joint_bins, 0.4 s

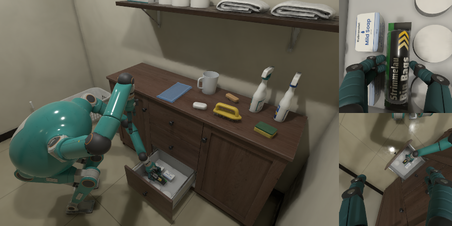R joints 167 68 -74 95 -56 115 162, 493 -144 750, 0 0 -100, 0 100 0, 126, tips 0 -75 146, 12 74 147, -12 74 147. L joints 92 28 -90 58 -149 38 -50, 611 34 31, 41 -14 -90, -69 -69 -20, 51, tips 0 39 145, 12 -30 147, -12 -28 147. Torso joints 80. Camera 600 -934 1359, 9 81 -58, 99 -11 1

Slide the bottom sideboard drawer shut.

128 128 128 128 128 128 128 255 128 128 128 128 128 128 128 128 128 137 144 131 171 122 162 139 121 128 125 128 128 126 128 128 124 128 128
